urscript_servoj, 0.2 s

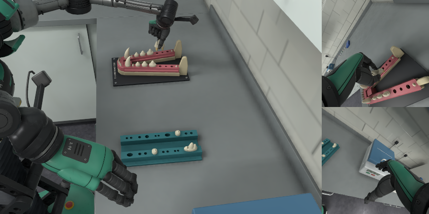R joints 69 70 -32 123 -105 98 -138, 426 -278 323, 0 0 -100, 100 0 0, 96, tips 15 -12 123, 21 106 124, 4 106 125, -13 107 122, -28 104 102. L joints 85 54 -84 68 54 -109 103, 510 493 121, -17 -3 -99, 14 -99 1, 4, tips 15 -34 124, 16 -62 125, 7 -44 67, -10 -42 59, -22 -41 53. Torso joints 330. Camera 537 -549 800, -1 70 -71, 100 4 3
servoj([1.2014, 1.2253, -0.5566, 2.1497, -1.8364, 1.7158, -2.4055]) # right
rq_move(0) # right
set_thumb([0.015, -0.012, 0.123]) # right
set_index([0.021, 0.106, 0.124]) # right
set_middle([0.004, 0.106, 0.125]) # right
set_ring([-0.013, 0.107, 0.122]) # right
set_little([-0.028, 0.104, 0.102]) # right
servoj([1.4823, 0.9476, -1.4653, 1.1872, 0.9360, -1.8950, 1.8032]) # left
rq_move(244) # left
set_thumb([0.015, -0.034, 0.124]) # left
set_index([0.016, -0.062, 0.125]) # left
set_middle([0.007, -0.044, 0.067]) # left
set_ring([-0.010, -0.042, 0.059]) # left
set_little([-0.022, -0.041, 0.053]) # left
set_torso([0.330])

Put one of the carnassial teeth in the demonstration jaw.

servoj([1.4666, 0.8921, -1.4535, 1.0057, 0.9351, -1.8873, 1.8244]) # left
rq_move(255) # left
set_thumb([0.015, -0.039, 0.123]) # left
set_index([0.016, -0.056, 0.124]) # left
set_ring([-0.011, -0.042, 0.059]) # left
